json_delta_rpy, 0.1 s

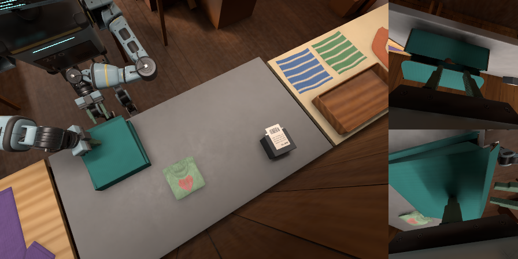R 580 -38 148, 0 35 -94, -100 0 0, 0. L 456 6 109, 85 -2 -52, 1 100 -2, 49. Base. Camera 971 198 956, -28 19 -94, 49 87 2

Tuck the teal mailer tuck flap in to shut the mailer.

{"right": {"grip": 0.01}, "left": {"position": {"x": -0.3, "y": -0.5, "z": 3.1}}}
